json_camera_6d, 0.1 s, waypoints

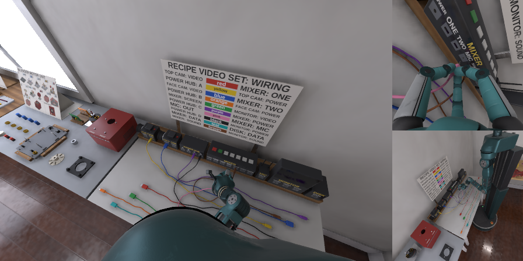R 157 220 753, 32 -25 91, 91 -20 -37, 1, tips 0 -13 152, 1 0 146, -11 6 152. Base. Head -18 50. Camera 794, 0 -65 -76
{"arm": {"position": [0.157, 0.220, 0.753], "rotation": [-0.274, -0.948, -0.160, 0.906, -0.199, -0.373], "gripper": 0.001, "thumb": [0.000, -0.013, 0.152], "index": [0.001, 0.000, 0.146], "middle": [-0.011, 0.006, 0.152]}, "base": [0.000, 0.000, 0.000], "head": [-0.308, 0.869]}

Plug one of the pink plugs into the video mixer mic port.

{"arm": {"position": [0.160, 0.214, 0.757], "rotation": [-0.275, -0.947, -0.167, 0.900, -0.193, -0.392], "gripper": 0.001, "thumb": [-0.001, -0.001, 0.146], "index": [-0.003, -0.002, 0.143], "middle": [0.004, -0.003, 0.143]}, "base": [0.000, 0.000, -0.001], "head": [-0.305, 0.870]}
